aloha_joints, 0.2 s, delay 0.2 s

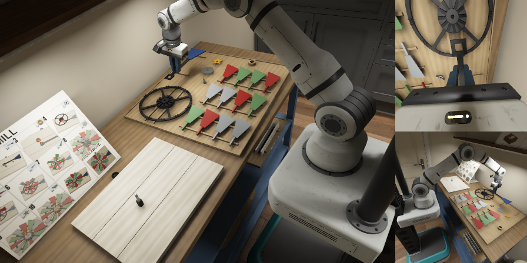R joints 7 47 70 0 56 76, 745 -87 116, 11 -2 -99, 99 12 11, 13. Torso joints 512. Base. Camera -30 615 744, 51 -50 -70, -78 -61 -13
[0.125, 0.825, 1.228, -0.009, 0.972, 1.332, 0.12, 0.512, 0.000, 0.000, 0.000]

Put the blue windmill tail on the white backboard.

[-0.001, 0.682, 1.495, -0.025, 0.857, 1.477, 0.00, 0.512, 0.000, 0.000, 0.000]
